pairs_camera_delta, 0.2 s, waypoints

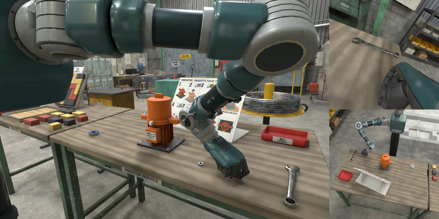R 209 206 568, 20 91 36, 66 15 -74, 4, tips 16 33 106, 18 59 108, 7 45 62, -10 43 56, -22 42 51. Base. Camera 1190, -4 -97 -23

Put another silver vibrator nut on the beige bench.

position x=+0 y=+3 z=+1 grip=-4 thumb thumb_x=+1 thumb_y=+8 thumb_z=-4 index index_x=+2 index_y=-12 index_z=-7 middle middle_x=+0 middle_y=+0 middle_z=+0 ring ring_x=+0 ring_y=-1 ring_z=+1 little little_x=+0 little_y=+0 little_z=+0 | base forward=+0 left=+0 turn_left=+0.0
